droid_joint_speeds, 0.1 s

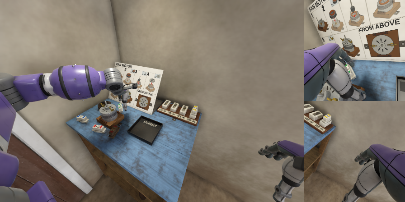R joints 90 55 -50 141 -127 102 -111, 434 -162 983, 0 0 -100, 100 0 0, 96, tips 15 -12 123, 21 106 124, 4 106 125, -13 107 122. L joints 129 80 -104 112 54 -75 80, 503 425 935, 0 -1 -100, -75 -66 1, 44, tips 15 -6 124, 15 -87 126, 6 -43 74, -10 -40 66. Torso joints 389. Base. Head 31 35. Camera 175 46 1286, 70 43 -57, 52 -85 0

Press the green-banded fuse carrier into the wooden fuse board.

[0.00, 0.00, 0.00, 0.01, 0.00, 0.00, 0.00, 0.00, 0.000, 0.000, 0.000, 0.000, 0.000, 0.000, 0.000, 0.000, 0.000, 0.000, 0.000, 0.000, -0.15, -0.06, 0.09, -0.77, 0.09, 0.24, -0.28, 0.54, 0.000, 0.000, 0.000, 0.000, 0.000, 0.000, 0.000, 0.000, 0.000, 0.000, 0.000, 0.000, 0.000, 0.000, 0.000, 0.00, 0.00, 0.00]
